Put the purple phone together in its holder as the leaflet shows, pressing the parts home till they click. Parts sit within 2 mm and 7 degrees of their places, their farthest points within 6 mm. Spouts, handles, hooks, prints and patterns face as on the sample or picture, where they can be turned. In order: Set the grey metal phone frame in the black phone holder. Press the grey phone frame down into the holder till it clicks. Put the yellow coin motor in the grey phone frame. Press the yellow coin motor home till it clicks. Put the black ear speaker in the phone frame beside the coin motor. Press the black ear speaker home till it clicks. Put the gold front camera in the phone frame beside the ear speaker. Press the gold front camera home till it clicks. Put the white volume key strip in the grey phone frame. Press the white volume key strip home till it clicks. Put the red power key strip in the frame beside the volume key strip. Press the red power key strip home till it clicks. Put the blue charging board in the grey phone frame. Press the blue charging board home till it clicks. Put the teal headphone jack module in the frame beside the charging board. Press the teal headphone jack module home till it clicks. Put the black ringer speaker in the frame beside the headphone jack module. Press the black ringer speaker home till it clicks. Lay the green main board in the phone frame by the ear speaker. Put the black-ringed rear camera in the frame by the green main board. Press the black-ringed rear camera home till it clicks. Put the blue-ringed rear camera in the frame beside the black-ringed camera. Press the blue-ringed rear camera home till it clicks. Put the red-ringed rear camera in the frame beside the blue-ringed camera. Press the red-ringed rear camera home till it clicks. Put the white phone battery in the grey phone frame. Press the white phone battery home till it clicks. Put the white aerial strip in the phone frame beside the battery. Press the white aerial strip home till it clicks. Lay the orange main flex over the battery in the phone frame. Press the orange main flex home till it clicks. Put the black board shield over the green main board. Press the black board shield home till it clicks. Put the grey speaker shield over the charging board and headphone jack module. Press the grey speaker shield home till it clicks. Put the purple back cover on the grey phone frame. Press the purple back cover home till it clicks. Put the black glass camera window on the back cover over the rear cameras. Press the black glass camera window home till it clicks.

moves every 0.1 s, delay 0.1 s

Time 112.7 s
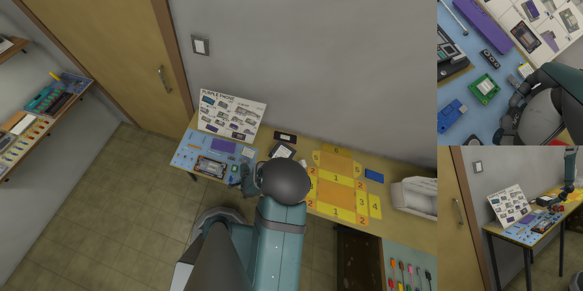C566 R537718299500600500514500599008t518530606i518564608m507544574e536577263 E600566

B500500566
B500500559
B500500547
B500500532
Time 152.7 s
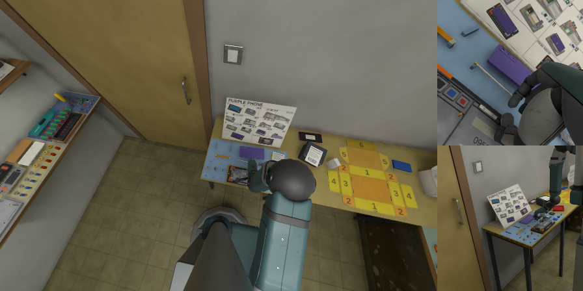C566 R549723308501600507523493597004t518533605i518562608m507543574e543585265 E600566

hold
Rt500498503
R500506500
Rt500497504
R500504499t500490506i499506500
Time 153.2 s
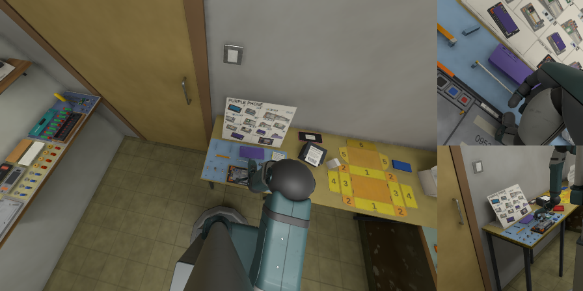C566 R549723308501600507523493597003t517534603i518562608m507543574e543585266 E600566

R499495495498500500500t499477506i498517500
R498486489496500501500t497476505
R497484483496500501500t496480501
R496487480496500501500t500497498
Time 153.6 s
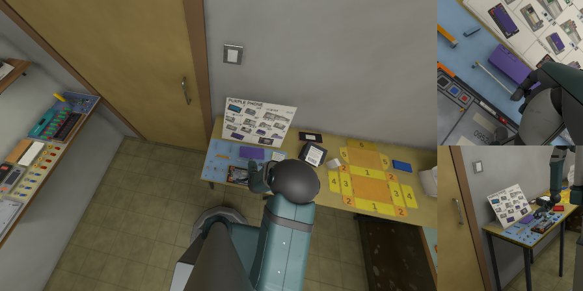C566 R549719305501600503523497597032t515513609i516577608m507543574e543581264 E600566

R497494487t501504498
hold
R500500500
hold
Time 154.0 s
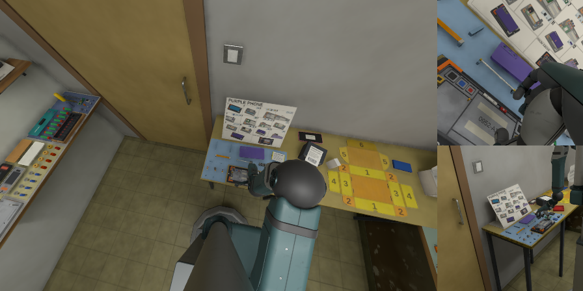C566 R548717300500600500523500597031t516515607i516579608m507543574e543577262 E600566

B501500500
B508500500
B522500500
B537500500
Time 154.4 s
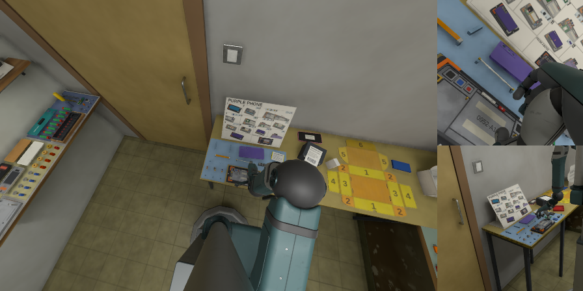C566 R548717300500600500523500597031t516515607i516579608m507543574e543577262 E600566

B549500500
B556500500
B558500500
B554500500
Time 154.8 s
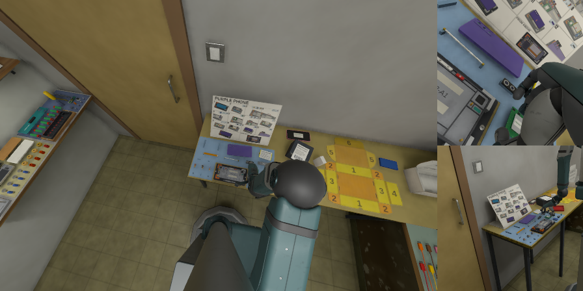C566 R548717300500600500523500597031t516515607i516579608m507543574e540577263 E600566

B546500500
B534500500
B518500500
hold
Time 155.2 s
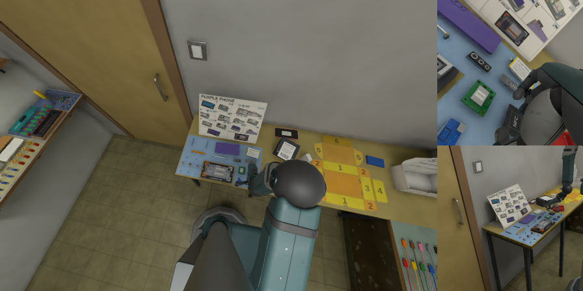C566 R547717300500600500523500597031t516515607i516579608m507543574e541577262 E600566

hold
hold
hold
hold
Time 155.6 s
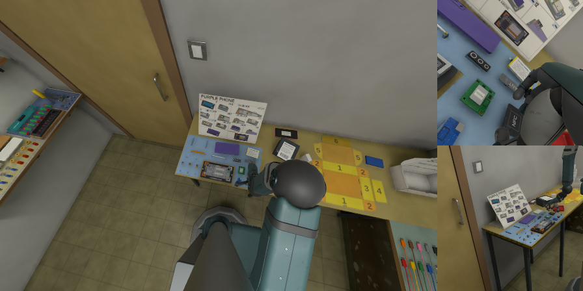C566 R548717300500600500523500597031t516515607i516579608m507543574e543577262 E600566

hold
hold
R492500493502499500500
R484501485503497500500
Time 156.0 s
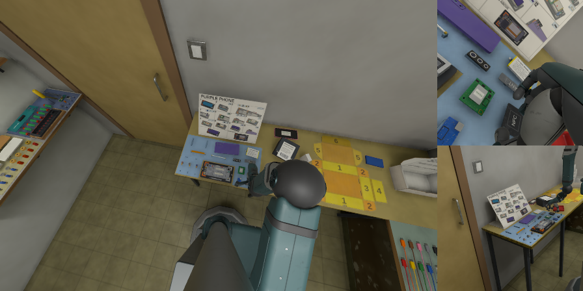C566 R547717300500600500523500597031t516515607i516579608m507543574e543577262 E600566

R479503481504496499500
R478505481505496499500
R482508484504497500500
R487508488503497500500
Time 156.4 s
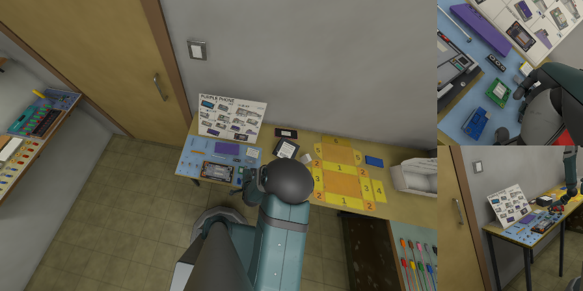C566 R539719293501600507518493598031t516515607i516579608m507543574e539579264 E600566

R493506493
R497502498
hold
hold
R498503500
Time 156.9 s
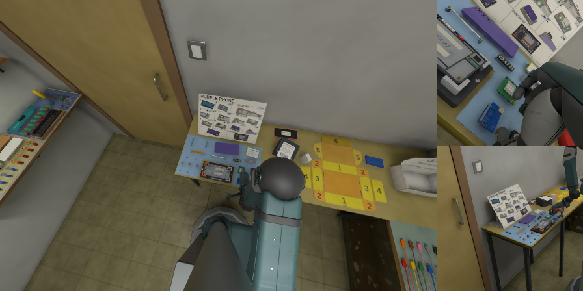C566 R536721290501600509516491598031t516515607i516579608m507543574e537583266 E600566

R496507500
R495510499500500501500
R496511499
R498510499
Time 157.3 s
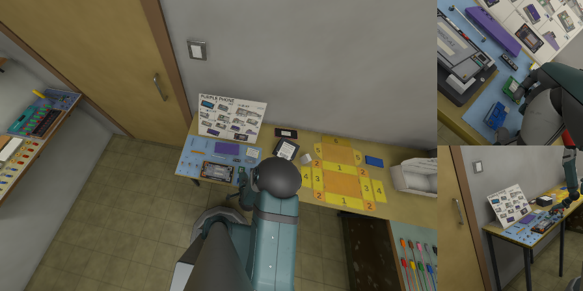C566 R535723290500600509515491598031t516515607i516579608m507543574e536586267 E600566

R500506500
hold
hold
Rt501505500i501495500
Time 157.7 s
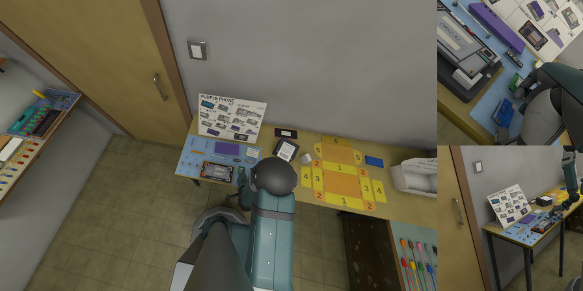C566 R535726290500600509516492598031t516515607i516579608m507543574e536589268 E600566

Rt501505499
Ri501495499
Rt500504500i500495500
Rt500503500i500495500
